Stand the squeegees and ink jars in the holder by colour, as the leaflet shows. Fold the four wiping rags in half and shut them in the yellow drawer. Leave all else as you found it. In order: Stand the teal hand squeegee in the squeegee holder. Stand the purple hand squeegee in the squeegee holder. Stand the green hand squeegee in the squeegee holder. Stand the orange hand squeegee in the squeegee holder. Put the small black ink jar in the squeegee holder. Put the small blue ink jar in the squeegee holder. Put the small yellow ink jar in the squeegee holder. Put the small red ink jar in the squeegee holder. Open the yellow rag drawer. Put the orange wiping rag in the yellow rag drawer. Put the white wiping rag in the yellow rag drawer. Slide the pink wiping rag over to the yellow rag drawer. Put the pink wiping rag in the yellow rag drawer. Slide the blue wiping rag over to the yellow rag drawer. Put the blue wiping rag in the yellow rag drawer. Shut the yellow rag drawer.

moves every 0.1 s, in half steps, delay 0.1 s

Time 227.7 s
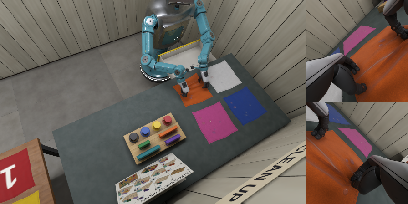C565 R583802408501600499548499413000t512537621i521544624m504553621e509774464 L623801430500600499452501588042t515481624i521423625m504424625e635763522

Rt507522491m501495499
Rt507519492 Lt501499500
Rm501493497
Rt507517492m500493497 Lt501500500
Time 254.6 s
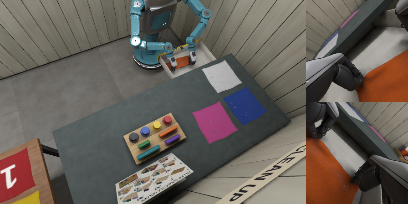C565 R568827486500600500548500412000t511546619i520538621m504553623e483776513 L612826501500600500452500588000t515465623i521453625m505457624e637761585

R505510491 L505512491
R503506495 L503508495
L502504498
hold
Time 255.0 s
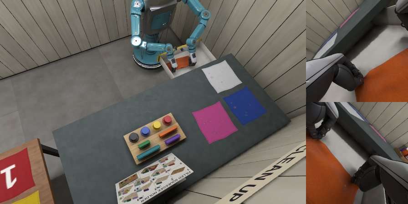C565 R569828484500600500548500412000t511546619i520538621m504553623e484777514 L613828499500600500452500588000t515465623i521453625m505457624e635762584

Ri498489493
hold
Rt507515494 Lt504471488
Rt506510497i499496497m500496498 Lt503477491i499513493m500502497
Rt505499502i501508502m500501500 Lt501488498i500499499m500493500
Rt504491505i501515504m500504502 Lt500498500i501491500m499487501
Rt504488505i501514504m500504502 Lt500500501i501491500m500488501
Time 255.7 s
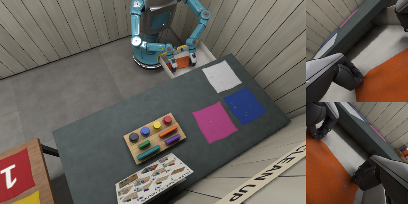C565 R569828484500600500548500412000t511547620i521543622m504555624e484777514 L613828499500600500452500588000t515463623i520449625m504452624e635762584

Rt504489504i501513503m500502501 Li501493500m500491501
Rt504490503i501511503m500502500 Lt500504501i500494501m500495501
Rt502494501i499507501m500503500 Lt500504500m500497500
Ri499504500 Lt500503500
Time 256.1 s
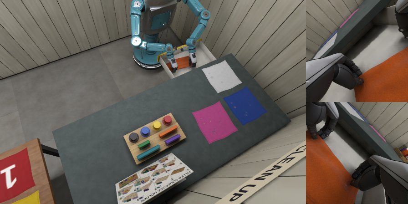C565 R569828484500600500548500412006t515536624i522557625m504558626e484777514 L613828499500600500452500588009t515465624i521441625m504441625e635762584

Lm500499500
Rt500499500
hold
Rt500498500i500502500m500502500 Lt500503500i500497500m500497500
Rt500497500i500503500m500503500
Ri500503500
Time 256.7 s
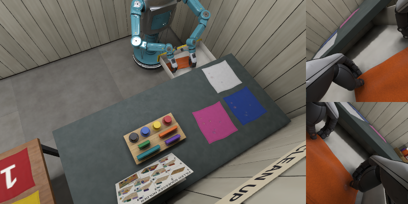C565 R569828484500600500548500412012t515533624i521560625m504560626e484777514 L613828499500600500452500588013t515467624i521439626m504439625e635762584

hold
Rt500498500i500502500m500502500 Lt500503500i500498500m500498500
Rt500497500i500503500m500504500 Li500497500m500497500
Rt500497500i500503500
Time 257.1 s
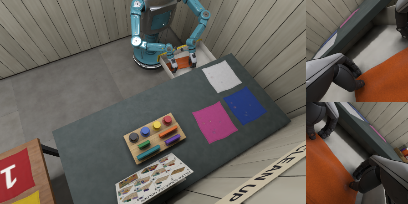C565 R569828484500600500548500412019t515530624i521564625m504564626e484777514 L613828499500600500452500588020t515471624i521436626m504436625e635762584

hold
Rt500498500i500502500m500502500 Lt501502500i500498500m500498500
Rt500496500i500503500m500503500 Lt501504500i500497500m500497500
Ri500503500 Li500497500m500497500
hold
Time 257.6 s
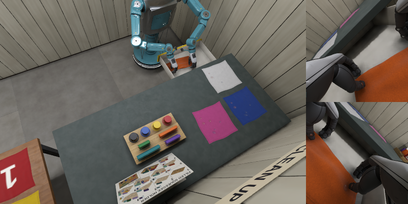C565 R569828484500600500548500412026t515527624i521567625m504568626e484777514 L613828499500600500452500588026t515473624i521433626m504433625e635762584

Rt500498500i500502500m500502500 Lt500502500i500498500m500498500
Rt500497500i500503500m500503500 Lt500503500i500497500m500497500
R500498498t500498500i500502500m500502500 L500498500
R500494498t500495500i500505500m500505500 L500494498t500505500i500495500m500495500
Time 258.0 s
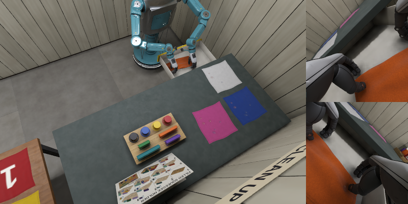C565 R569828484500600500548500412033t515523624i521571625m504571626e484777514 L613828499500600500452500588033t515477624i521429626m504429625e635762584

R502490498t500498500i500502500m500502500 L502488498t500502500i500498500m500498500
R502484498t501494500i500506500m500506500 L502484498t500506500i500494500m500494500
R502480498t501498500i500502500m500501500 L502482498t500502500i500498500m500498500
R502474498t500495500i500504500m500504499 L502474500t500505500i500496500m500496500
